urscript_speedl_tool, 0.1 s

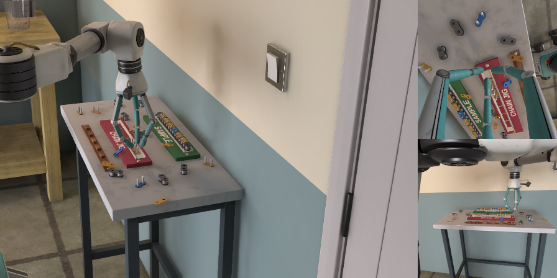R -173 686 1527, 6 100 3, -87 4 50, 19, tips 0 -16 199, 14 8 200, -14 8 200. Base. Camera 756, 1 40 92, 100 -3 0

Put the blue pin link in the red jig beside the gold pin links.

speedl(in_tool([0.131, -0.151, 0.025, 0.00, 0.15, 0.59]), a=5)
rq_move(228)
set_thumb([0.000, 0.000, 0.000])
set_index([0.000, 0.000, 0.000])
set_middle([0.000, 0.000, 0.000])
set_base([0.000, 0.000, 0.00])
